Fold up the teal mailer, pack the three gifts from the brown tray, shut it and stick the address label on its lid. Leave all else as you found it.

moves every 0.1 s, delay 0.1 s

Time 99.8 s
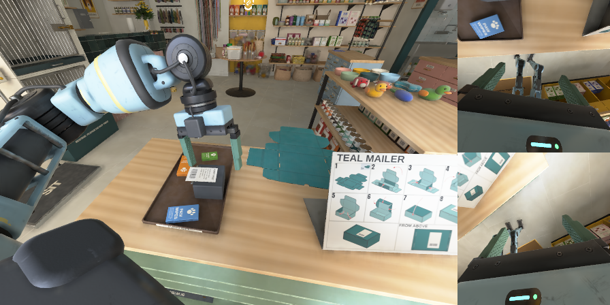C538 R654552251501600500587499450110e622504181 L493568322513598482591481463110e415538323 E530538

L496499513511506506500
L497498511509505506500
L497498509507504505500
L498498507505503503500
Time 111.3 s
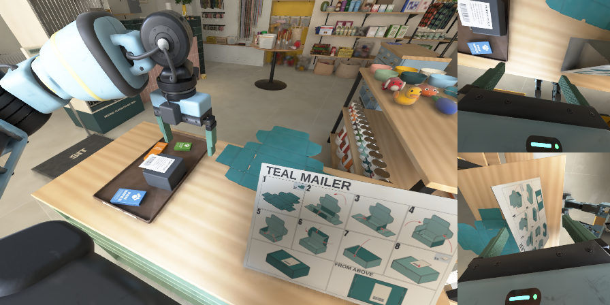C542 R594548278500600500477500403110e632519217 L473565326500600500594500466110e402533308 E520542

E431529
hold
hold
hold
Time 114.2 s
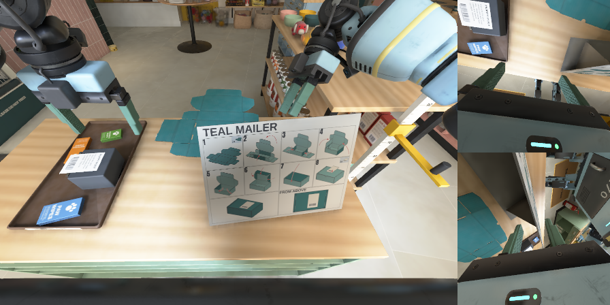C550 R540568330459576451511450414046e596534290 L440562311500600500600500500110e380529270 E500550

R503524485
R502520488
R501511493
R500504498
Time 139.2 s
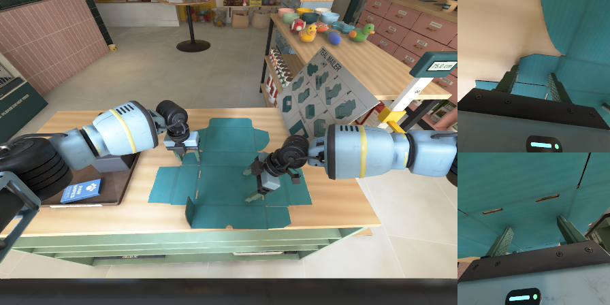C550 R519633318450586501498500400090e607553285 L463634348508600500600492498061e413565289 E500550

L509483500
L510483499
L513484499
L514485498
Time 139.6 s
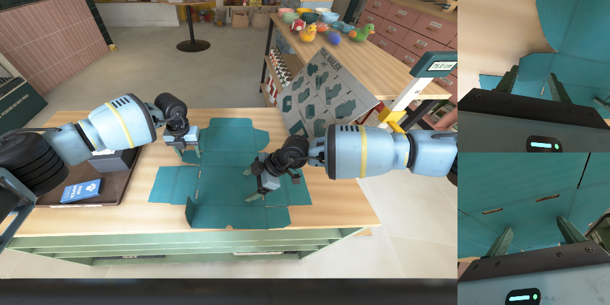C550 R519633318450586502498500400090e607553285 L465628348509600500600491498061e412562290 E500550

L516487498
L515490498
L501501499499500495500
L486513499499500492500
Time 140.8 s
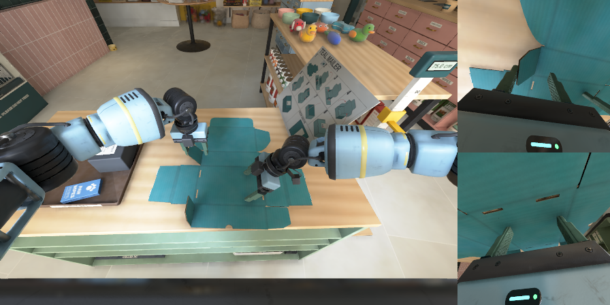C550 R519633318450586502497500400090e607553285 L473624347507600500600493498060e416561292 E500550

L532498500500500505500
L531500500500500502500
L529508500
L526517500
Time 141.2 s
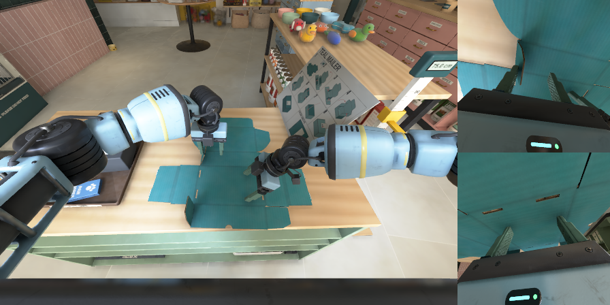C550 R519633318450586502497500400090e607553285 L488624347500600500600500498060e434560295 E500550

L520526500
L514528501
L507519501
L501504501
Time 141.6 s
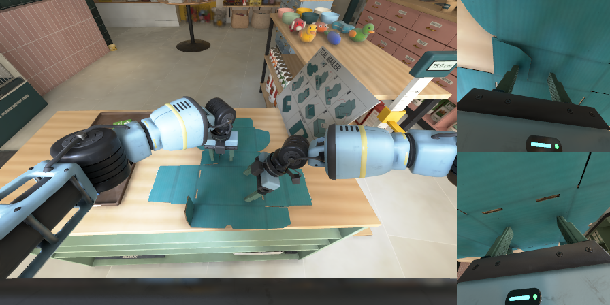C550 R519633318450586502497500400090e607553285 L494633347499600500600501498060e441564294 E500550

L492487501
L480471502
L466469503
L461480502
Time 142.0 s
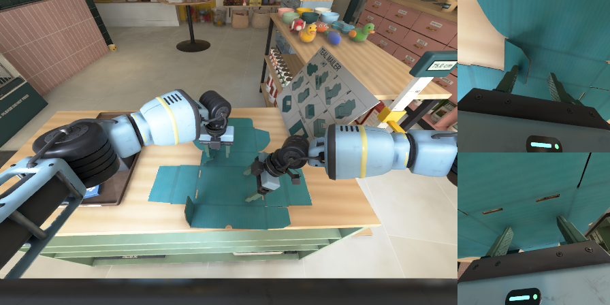C550 R519633318450586502497500400090e607553285 L489625347500600500600500498060e436561295 E500550

L474491501
L491498501
hold
L500501501
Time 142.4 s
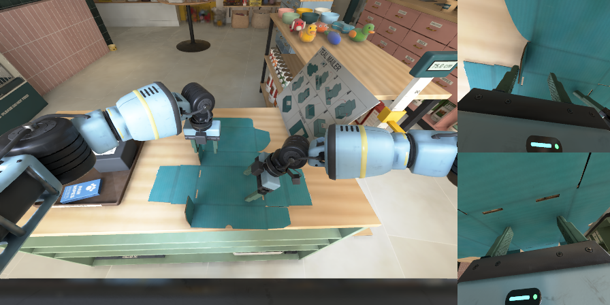C550 R519633318450586502497500400090e607553285 L480621347500600500600500498060e425558294 E500550

hold
R500508499500498499470 L499501499
R505491503502493498500 L498501492502500500500
R512473508505486496500 L497502484503500500500
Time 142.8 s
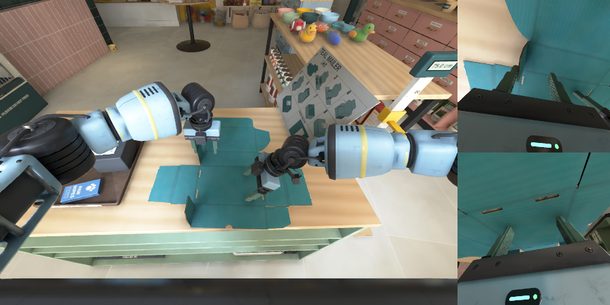C550 R519633318450587501499500400079e607553284 L480621346500600500600500498060e425558294 E500550

R518469515510478494500 L497501479504500500500
R523480517512473492500 L498501477504500500500
R526489520512471492500 L499503478504500499500
R526490521512470492500e499489501 L501503479504500499500
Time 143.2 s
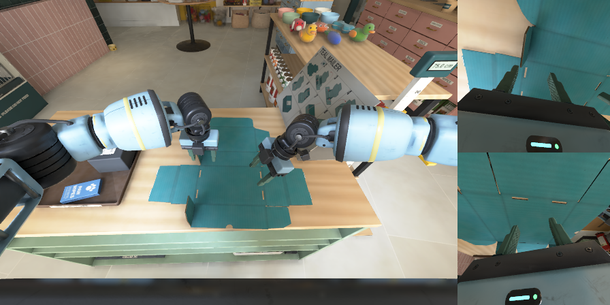C550 R529622325460592498538515409060e609547284 L479622336500600508600500498060e415559291 E500550

R525491520512470492500 L503503479504500500500
R524492521512471492500 L505504479505500500500
R522495521510470492500 L506505479505500499500
R518496521509470492500 L507505480505500499500e495501498
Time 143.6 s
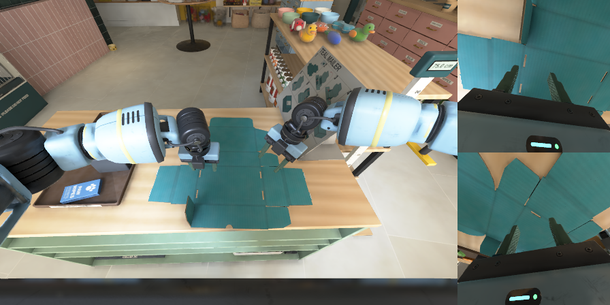C550 R539619333471596499572521433060e609544284 L480623328500599514600500498060e412560290 E500550

R513499520508469492500 L508505481505500500500
R511502520507469492500 L508504481505500500500
R509504519506470492500 L508504481505500499500
R507503517505474493500e483497508 L506505483504500499500
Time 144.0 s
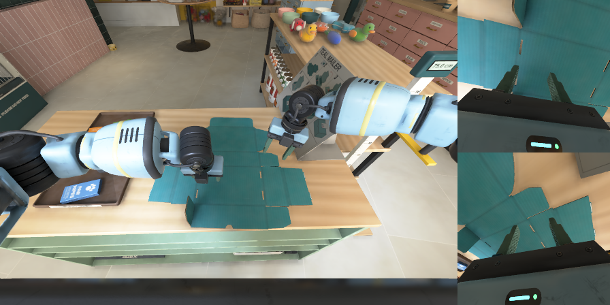C550 R545619343485599499597515481060e602544288 L484625319500597523600500498060e410561289 E500550

R504502511504483495500e489497505 L504503489503500500500
R502501506502492498500 L502501495
R501502501501497499500
hold
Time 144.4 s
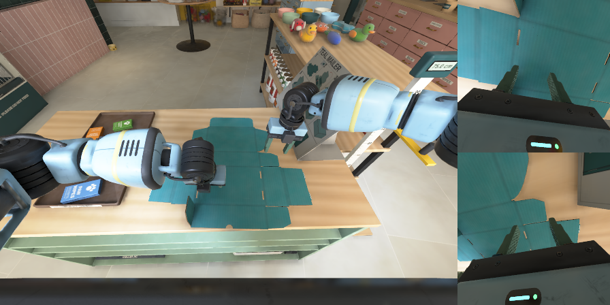C550 R546619346489599500599511497060e599543289 L485626316500597526600500498060e411562289 E500550

R500500500500500500500
R500500500
hold
R500502500 L500502500
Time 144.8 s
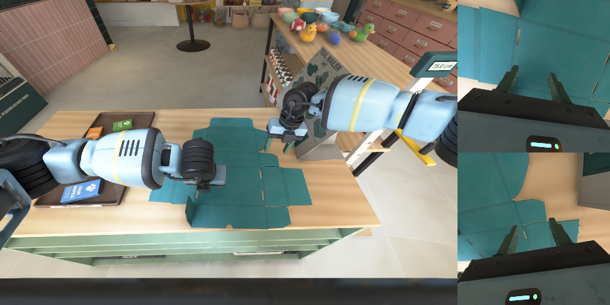C550 R546619346490599500599510498060e599543289 L485626316500597526600500498060e411562289 E500550

R502513499 L500511500
R503526499500501500500 L500520500500501500500
R503530499 L500521500
R502527500 L500516501
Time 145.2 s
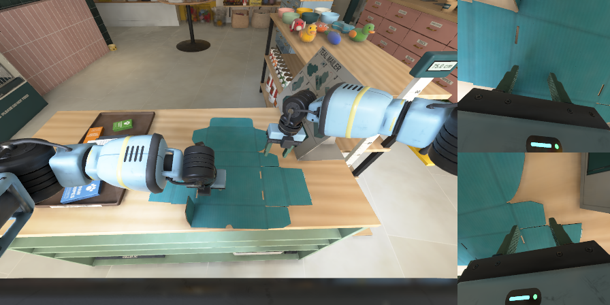C550 R547627346490599500599510497060e599546289 L485632316500597526600500497060e411565288 E500550

R501521500 L500513500
R499515500 L500511499
R492509500
R486504501
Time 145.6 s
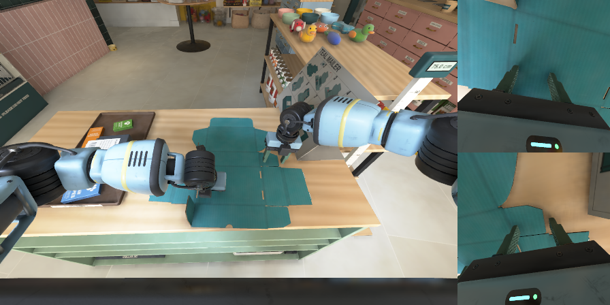C550 R547634346491600500599509497062e596552290 L485635317500596527600501497060e412567289 E500550

R485504501 L500511499
hold
hold
R493496500
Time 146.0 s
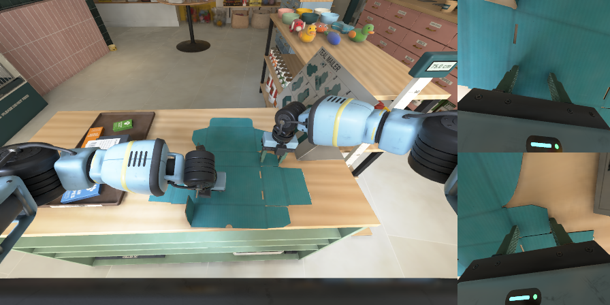C550 R545634346492600500600508496062e594552291 L485635317500596527600501497060e411567289 E500550

R492488500 L500512500
R491482500
R489482500
R487483500
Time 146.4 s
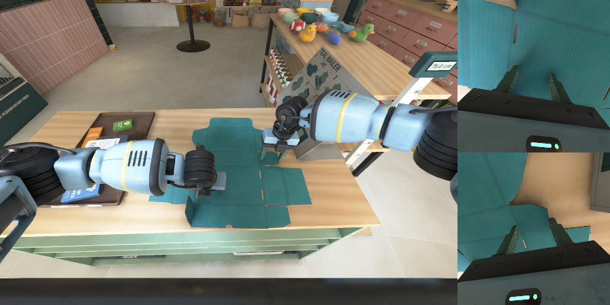C550 R544629346491600501600509497062e595550291 L485635317500596526600501497060e411567289 E500550

R485484500
R483486500e494490503 L500513500
R485490500
R499501500500500505500
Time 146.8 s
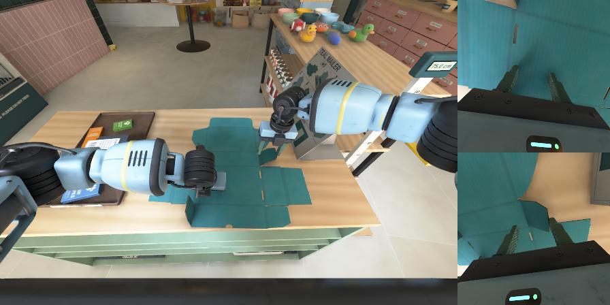C550 R540622346491600501600509497061e594545292 L485634317500596527600501497060e411567289 E500550

R515513500500500508500
R517525500499500507500
R509526501500500504500
R494511501500500500500
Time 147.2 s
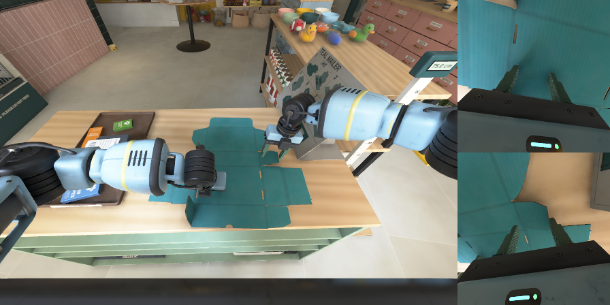C550 R545629346483599500599517497060e599550289 L485634316500596526600501497060e411567289 E500550

R482492502500500497500
R474482502500500495500
R468483501499499493500
R467490501499500492500
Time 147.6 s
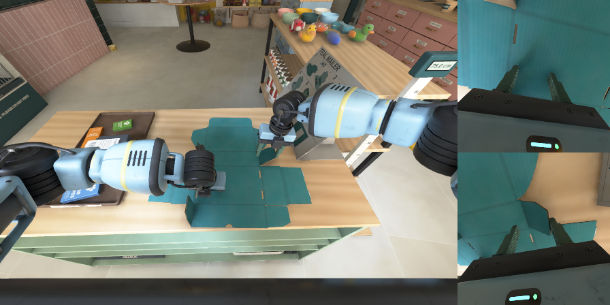C550 R538624346490599501599510497061e594548292 L485634317500596527600501498060e411567289 E500550

R468495501500500492500
R469497501500500494500 L500513499
R469500502
R470509502
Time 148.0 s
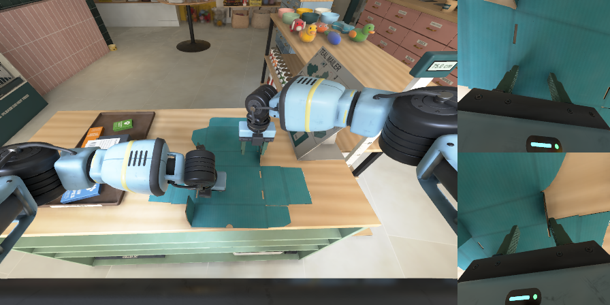C550 R523622347500600500600500497061e576546296 L485634316500596527600501498060e412567289 E500550

R473518502
R480526501
R486528501
R493519501
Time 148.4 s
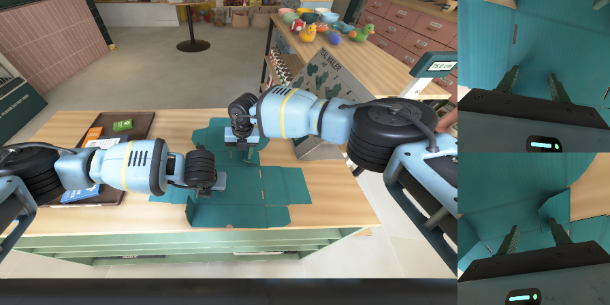C550 R513631347500600500600500497061e565553296 L485634316500596527600501498060e412567289 E500550

R499504502
R509486502e512486502
R520470501
R534468501
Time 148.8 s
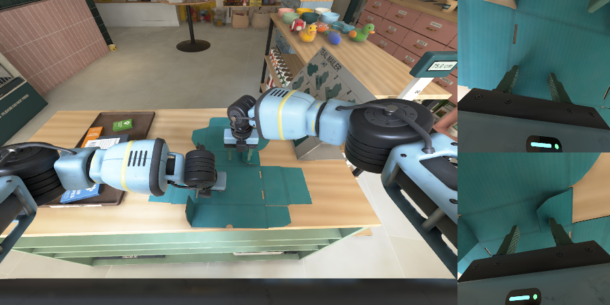C550 R516628347500600500600500497060e566551296 L485634316500596527600501498060e412567288 E500550

R539479500
R527491501
hold
R500501501 L500513499499501499500
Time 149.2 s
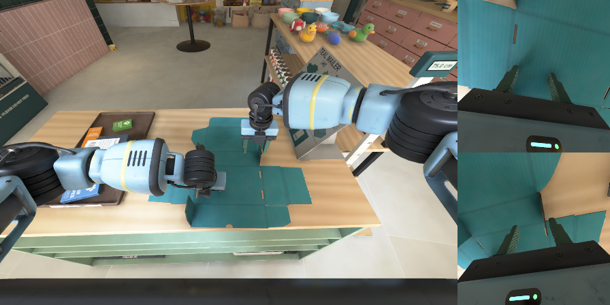C550 R528620346500600500600500497060e580543295 L485634316500596527600501498060e411567288 E500550

hold
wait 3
R500502502
R500502503
hold
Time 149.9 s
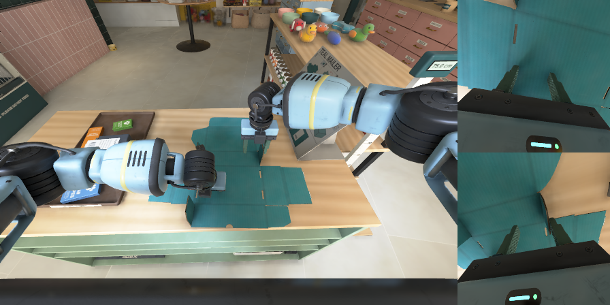C550 R528620346500600500600500497060e580543295 L485634316500596527600500498060e411567288 E500550

hold
hold
R505505502496500500460
R509510503492500500460
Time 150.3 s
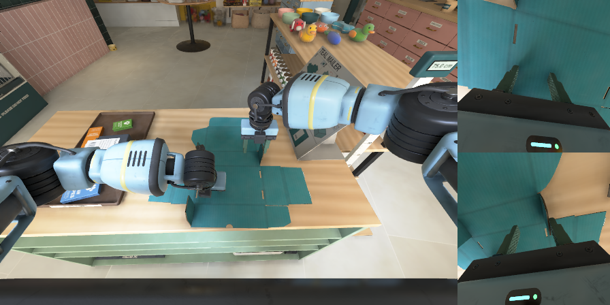C550 R528620347500600499600500497060e580544295 L485634316500596527600500498060e411567288 E500550

R510512504491500500460
R510511504491500500460
R511511504491500500471
R510510504491500500500
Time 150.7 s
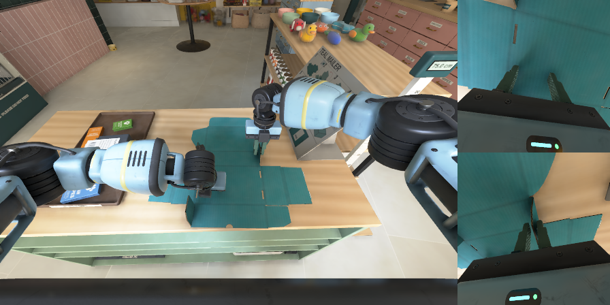C550 R534625348500599484600499497005e575550296 L485634316500596527600500498060e411567289 E500550

R505509503494500501500
R502510502499500500500
R502508501506501500500
R502506499512501500500
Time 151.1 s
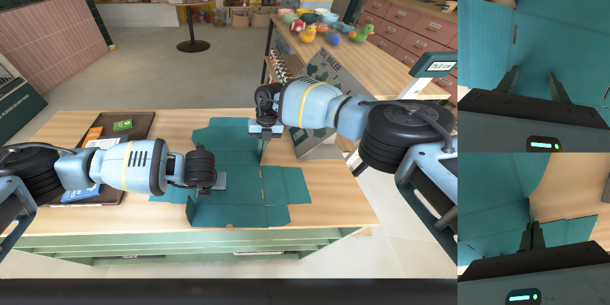C550 R534625348500598482600500497002e573551296 L485634317500596527600500498060e412567289 E500550

R502503497516501499500
R502502496519501499500 L500512499
R502502496519500499500 L499504500498501500500
R502503496518500499500e520484494 L496496500497501500500
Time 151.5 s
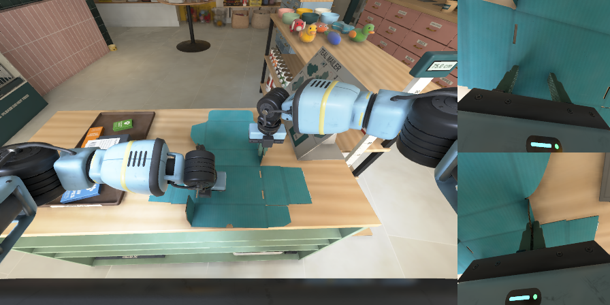C550 R534623346500600506600500497002e586545294 L485634317500596527600500497060e412567289 E500550

R502503495518501499500 L490491502495500500500
R502502494519501499500 L485487504493500500500
R502503493519500499500 L482489504491500500500
R501503492517500500500 L482490506491500500500
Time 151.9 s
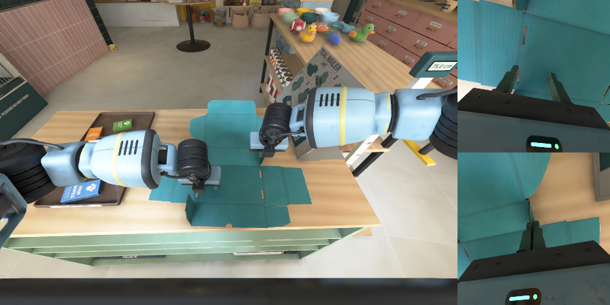C550 R534623344501595532600500496002e593539292 L480630317501598519600500497060e408564288 E500550

R501504492517500500500 L482492507491500501500
R501504492516500499500 L484492507490500501500
R501504492516499499500 L488493511489500501500
R500505491516499499500 L494494515488500501500
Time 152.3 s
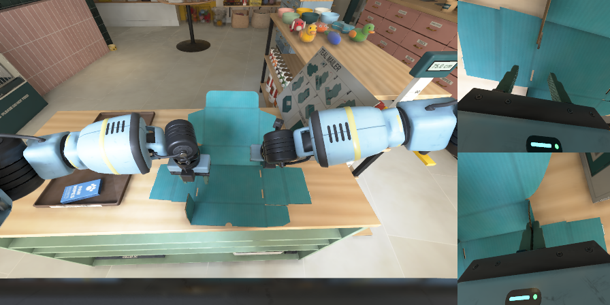C550 R535622341502583556600500496002e597539290 L473626320500600504600500497060e404561287 E500550

R500505491516500499500 L499495516488500501500
R500505491515500500500 L500496517488500501500
R500504494509499500500 L501500518489500501500
L501504519491500501500
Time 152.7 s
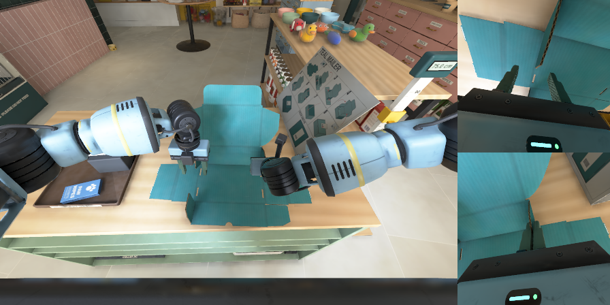C550 R535622338503567574600500496002e598545290 L472624327500599486600500497060e410559290 E500550

L500507519493500501500
R499504498 L500507517494500501500
L501505511496500501500
L501502505498500500500
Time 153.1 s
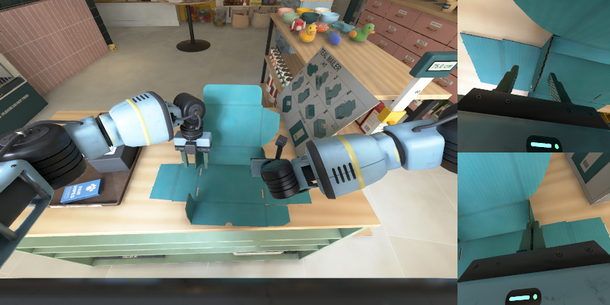C550 R535622338503566575600500496002e598545290 L473626335499597475600500497060e422560293 E500550

hold
L499501501
hold
L500501500
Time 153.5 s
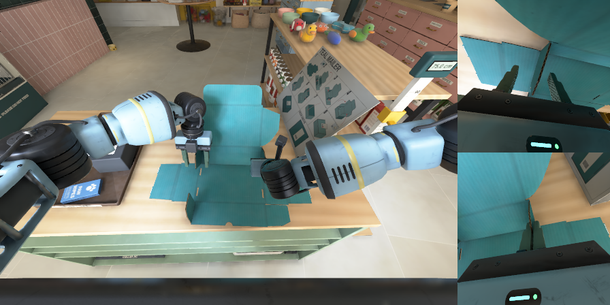C550 R535622338503566575600500496002e598545290 L473626335500597474600500497060e423560293 E500550

L500500500500500501460
L500500503498500501460
L500500506496500500460
L500500507495501500460
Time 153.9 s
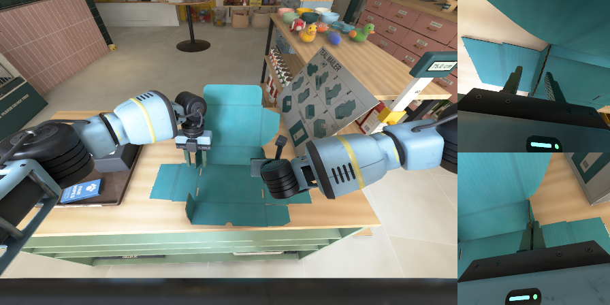C550 R535622338503566575600500496002e598546290 L473626336499596471600500497031e426560294 E500550

L500500506495501500469
hold
L499500501
hold
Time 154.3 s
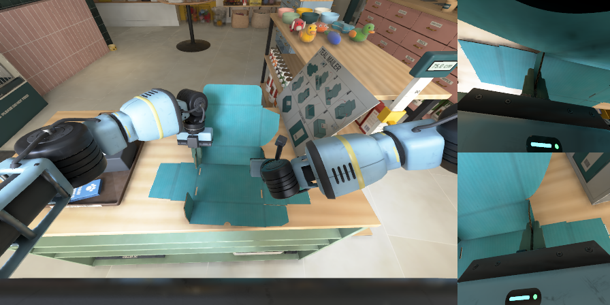C550 R534622338502567575600501497002e598545290 L473626337500594467600498496002e430561294 E500550

hold
R501504498499500499516
hold
L497500501500500502500
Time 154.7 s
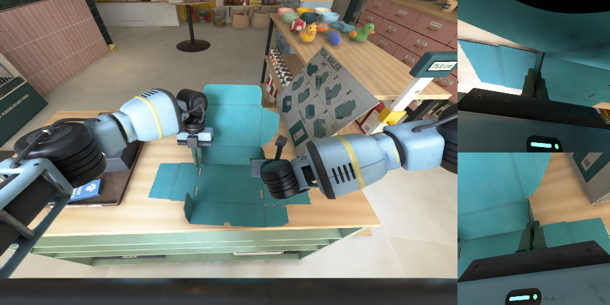C550 R535623337503567574600500497018e598546290 L473626337500594467600499496002e430561294 E500550

hold
R499492492e501493500 L500502499505500501500
R499480478e504485499 L500503497512500500500
R498474466498501501500 L499504495517501499500
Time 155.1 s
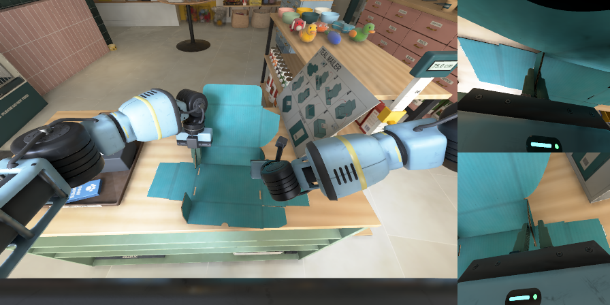C550 R534621335502567574600500497018e598545289 L473626337499596471600500497002e429560294 E500550

R495478459495503503500 L499504494518501499500
R492485456492505505500 L500504494518500499500
R491493454490507505500 L501505495518500499500
R489498453489506505500 L501505495518500499500
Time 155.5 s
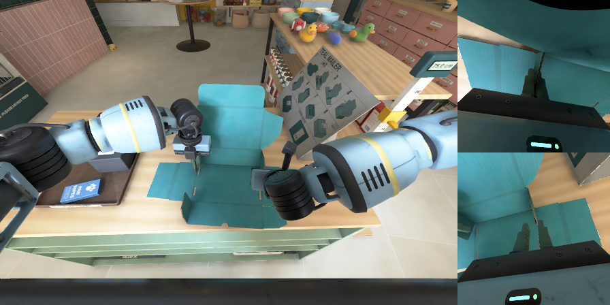C550 R531612314502574567599506490018e599540289 L473628335500600501600500497002e412560290 E500550

R487502452489504504500e485507505 L500505495518500499500
R486505453491503502500e478509508 L501508496517501499500
R486508454492501501500e475513508 L501512496516501499500
R489508465493500500500 L500511497512500499500
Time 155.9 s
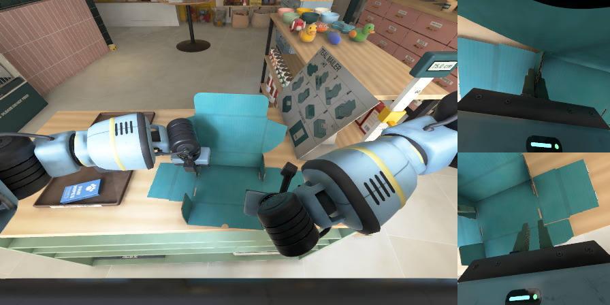C550 R526613296502582557599508485018e593542291 L473631333501597523600500496002e406561288 E500550

R495504484 L500507498
L500506499499500500500
hold
hold
R497507486499500500482 L500506499499500497500
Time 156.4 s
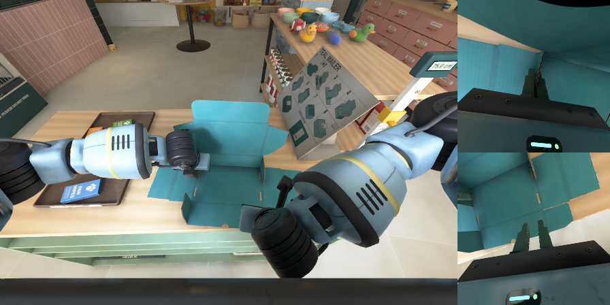C550 R524615290502585553599507485018e588546293 L472632333501595532600500497002e404562286 E500550

R494514471498500500500 L500505499499500494500
R492520468497500500500 L499505499499500493500
R494524474 L499505499499500493500
R497531487 L500505499499500493500
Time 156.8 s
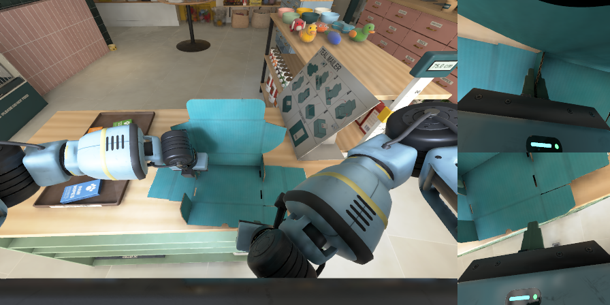C550 R521622279502586550599507484000e580556294 L472632333508595531600492497002e400563284 E500550

R499533501499500500500 L500505499499500493500
R500523518
R501509528
R499498524 L501506499499500503500
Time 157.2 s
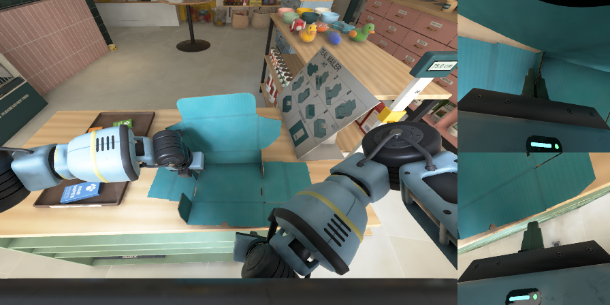C550 R521632280502587550599506484000e580560293 L472632333515594531599485497002e398564282 E500550

R496492514 L501506499500501508500
R494489511 L502506498499501510500
R493489512500500502500 L502506497499501510500
R490485520497500506500 L502506497499502507500
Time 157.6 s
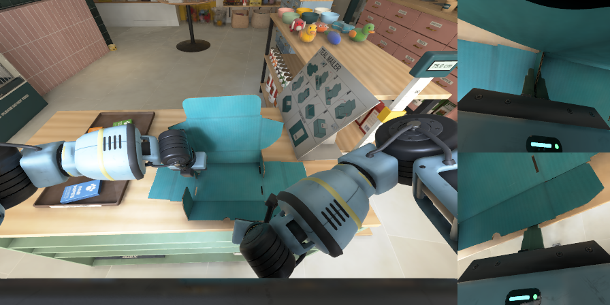C550 R520631287503587549599506484000e582556294 L472632334507595532600494498002e401563285 E500550

R488482527494500509500
R486484531491499512500 L502505497499502501500
R487488530489498512500 L502505497500502500500
R492492520493499508500e516490496 L502505498505502499500
